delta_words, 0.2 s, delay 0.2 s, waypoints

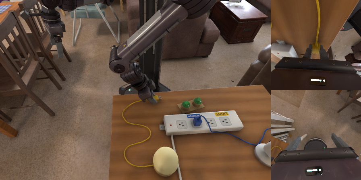R -377 397 595, -21 97 -14, -56 0 83, 110. L 60 592 438, 46 89 4, -9 0 100, 25. Base. Camera 1382, -4 77 64, 100 5 0

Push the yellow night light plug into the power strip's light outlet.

R right 0 tipaway 0 L right 15 up 52 near 12 tipleft 9 close 25 B499500500
